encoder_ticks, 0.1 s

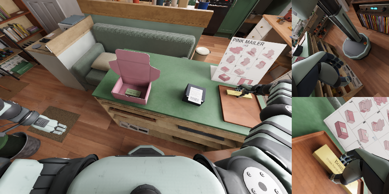R joints 81 60 88 21 47 -22 -107, 519 -656 867, 0 1 -100, 98 -21 0, 37, tips 13 13 104, 17 62 105, 3 63 105, -11 63 102. L joints -6 131 140 111 30 -51 -172, 251 467 917, 5 17 -98, 26 95 18, 36, tips 13 -15 104, 17 -64 105, 3 -64 105, -11 -64 102. Torso joints 722. Base. Head 0 57. Camera 123 -1 1441, 54 0 -84, 0 -100 0
2974,2736,3050,2291,2584,1797,830,37,13,13,104,17,62,105,3,63,105,-11,63,102,1980,3537,3644,3309,2392,1472,87,36,13,-15,104,17,-64,105,3,-64,105,-11,-64,102,722,0,0,2048,2047,2699

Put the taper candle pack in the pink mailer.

2974,2736,3049,2290,2583,1796,831,22,14,36,99,17,48,103,4,56,104,-11,59,101,1980,3537,3644,3309,2392,1472,87,36,13,-15,104,17,-64,105,4,-64,105,-11,-64,103,722,0,0,2048,2047,2699
